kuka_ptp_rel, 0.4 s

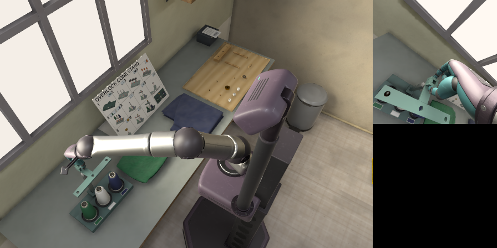R joints -67 44 -43 71 8 45 36, 568 388 281, -3 -1 -100, 100 1 -3, 10, tips 15 29 124, 16 65 125, 7 45 63, -10 43 56, -22 42 50. Torso joints 711. Base. Camera -122 676 1363, 32 -51 -79, -84 -54 1

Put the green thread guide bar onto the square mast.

PTP_REL {A1 0.10, A2 0.64, A3 0.29, A4 0.78, A5 0.16, A6 -1.34, A7 0.20}
GRIP(0.0)
